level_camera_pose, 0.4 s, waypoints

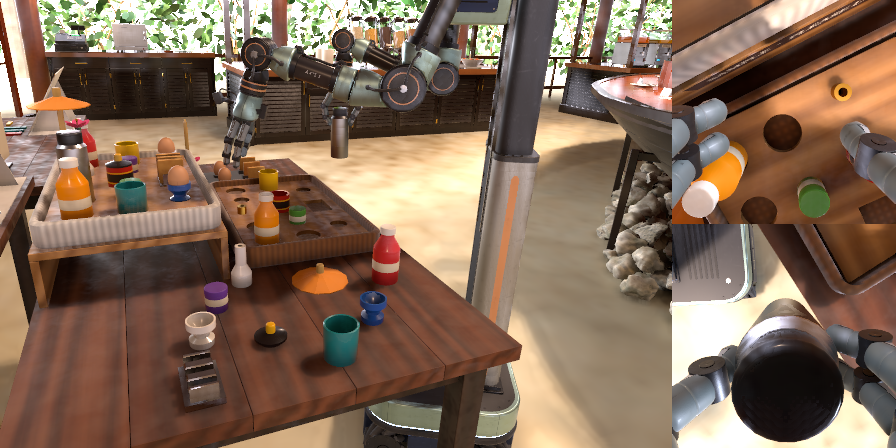R 22 277 1572, -2 99 -15, -99 1 15, 47, tips 0 -32 145, 12 32 146, -12 32 146. L -221 288 1144, -25 97 3, 13 0 99, 69, tips 0 44 146, 12 -43 147, -12 -43 147. Base. Camera 1259, 1 37 93, 100 -3 0
R505569643498599485401501515047t500500500i500500500m500500500 L445572536475597503513500599069t500500500i500500500m500500500 B500500500

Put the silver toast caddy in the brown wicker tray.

R506569644498599485401501515032t500525492i500480495m500480495 L445572536475597503513500599070 B524536551
